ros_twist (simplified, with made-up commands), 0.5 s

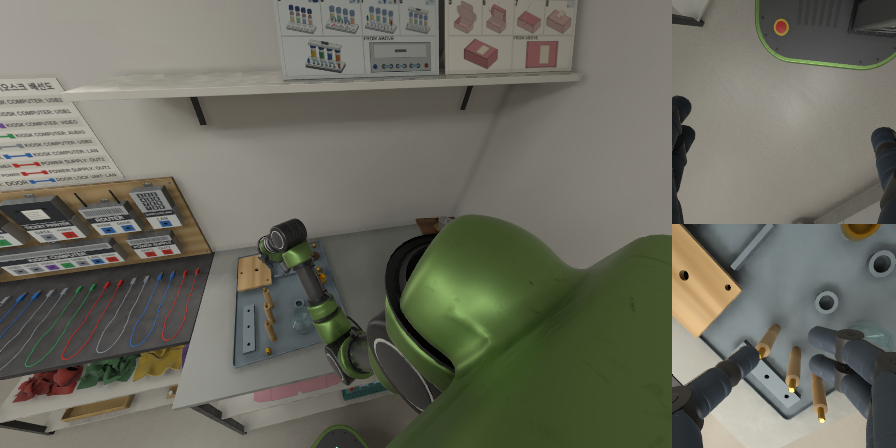R 572 -279 993, 14 -7 -99, -92 -37 -10, 36, tips 0 -27 146, 12 26 147, -12 26 147. L 74 221 742, 12 0 -99, -99 0 -12, 126, tips 0 75 145, 12 -74 147, -12 -74 147. Base. Head -47 41. Camera 89 -62 1616, 52 -55 -65, -73 -68 0

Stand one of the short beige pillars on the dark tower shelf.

right_twist: {linear: {x: 0.043, y: 0.084, z: -0.099}, angular: {x: -0.01, y: -0.02, z: 0.11}}
right_gripper: {position: 0.035}
right_thumb: {thumb_x: 0.000, thumb_y: 0.000, thumb_z: 0.000}
right_index: {index_x: 0.000, index_y: 0.000, index_z: 0.000}
right_middle: {middle_x: 0.000, middle_y: 0.000, middle_z: 0.000}
left_twist: {linear: {x: 0.000, y: 0.000, z: 0.000}, angular: {x: 0.00, y: 0.00, z: 0.00}}
left_gripper: {position: 0.126}
left_thumb: {thumb_x: 0.000, thumb_y: 0.000, thumb_z: 0.000}
left_index: {index_x: 0.000, index_y: 0.000, index_z: 0.000}
left_middle: {middle_x: 0.000, middle_y: 0.000, middle_z: 0.000}
cmd_vel: {linear: {x: 0.000, y: 0.000}, angular: {z: 0.000}}
head: {pan: 0.00, tilt: 0.00}
